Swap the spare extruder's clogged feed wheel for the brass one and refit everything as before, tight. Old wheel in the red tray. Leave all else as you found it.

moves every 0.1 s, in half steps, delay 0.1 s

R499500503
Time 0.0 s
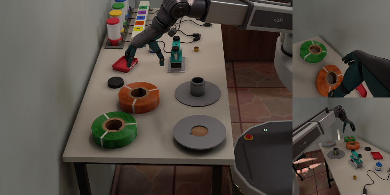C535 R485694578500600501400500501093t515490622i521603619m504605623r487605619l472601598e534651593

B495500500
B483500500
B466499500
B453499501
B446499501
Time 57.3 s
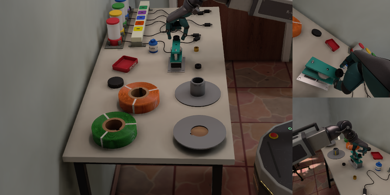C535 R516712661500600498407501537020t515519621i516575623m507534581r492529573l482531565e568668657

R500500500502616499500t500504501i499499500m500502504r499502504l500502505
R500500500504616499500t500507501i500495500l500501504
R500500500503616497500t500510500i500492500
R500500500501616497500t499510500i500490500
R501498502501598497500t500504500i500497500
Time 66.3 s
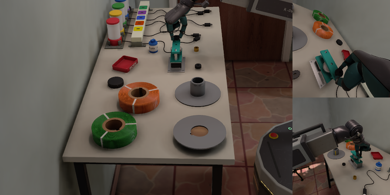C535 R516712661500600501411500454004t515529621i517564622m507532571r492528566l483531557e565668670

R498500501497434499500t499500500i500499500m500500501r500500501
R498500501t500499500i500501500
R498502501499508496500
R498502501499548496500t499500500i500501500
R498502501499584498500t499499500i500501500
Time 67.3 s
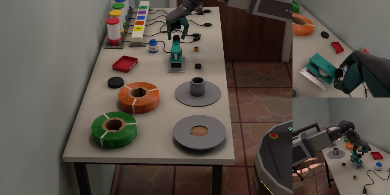C535 R516712661501600499401501517019t515520622i516574623m507533578r492529572l482530563e568668661

R500500500503616501500t500501500m499503506l500502505
R501500502502614499500r500501503
R499500503501614497500m500501503r500501502l500501504
R498502501501614497500t500503500i500490499m500501503
R499500498501614497500t500506500i500489499l500500502
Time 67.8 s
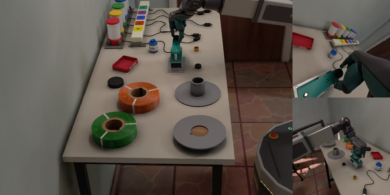C535 R517712662499600499464501593020t515520622i516574623m506536585r492531578l482532569e557667641

R500500500501600497500t500509500
R500500500501572497500t500510501i500497500
R500500500501542497500t500499500i500501500
R500500500499518498500t502505498i501493499m500499498r500499497l500500499
Rt502513495i502484496m500498496r500499496l501499496
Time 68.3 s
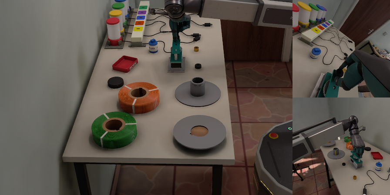C535 R517712661499600500528500596009t514527622i516566623m506536587r492531578l482532570e538667636

Rt503517493i503480494m500498496r500499496
Rt502516494m500498496r500499496l502499496
R498500501500494500500t502519494i503479494m501498496r500499496l502500496
R498498501500480500500t502518494i503480494m501499496r500499496l501500496
R499498503500464500500t502518495m500499496r500499496l501499496
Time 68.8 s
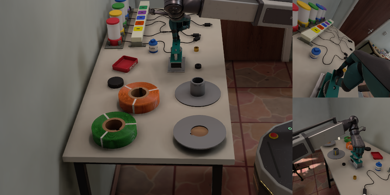C535 R517712661500600500526500597005t515529621i516563622m507533580r492530573l484531563e538667636

R499500503500450500500m500499496r500499496l500499496
R498500501500440500500i503481495m500499496r500499496
R498500501500436500500i503482495m500499496r500499496l500500498
R499500503500438500500t501517494m500499496r500499496
R498500501501438502500
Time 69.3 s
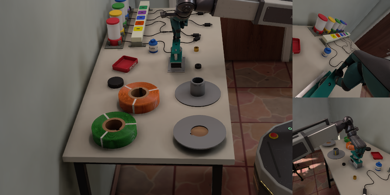C535 R517712661501600500477500597004t516528622i516563622m507532574r492528567l483530558e549667637

R498500501501438502500m500500497r500500497l500501499
R499500503500438500500
R499500503500438500500
R498500501498438501500i503484495m500501498r500501498
R500500500498436501500
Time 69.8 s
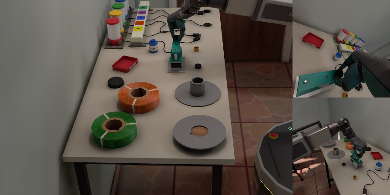C535 R516712661501600501428500569005t515527622i516562622m507532571r492528565l483531557e562668645

R499500503498438501500
R499500503498438501500
R498500501501438502500
R498500501501436502500
R498500501500436500500
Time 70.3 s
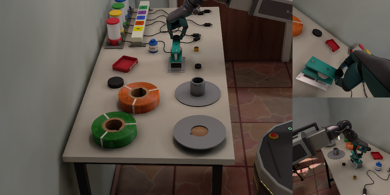C535 R516712661500600501402500519005t515528621i518563622m507533570r492529564l483531556e568668656

R499500503497438499500t504518494i501483495
R499502503497438499500
R498502501500438500500
R498500501500436500500
R498500501499436498500
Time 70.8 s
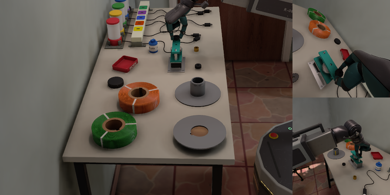C535 R516712661500600501407500463005t517528622i516563622m507532570r492529564l483531556e565668669

R498502501499438498500
R498500501499444498500
R500498500499454498500
R499498503499470498500
Rt500517494
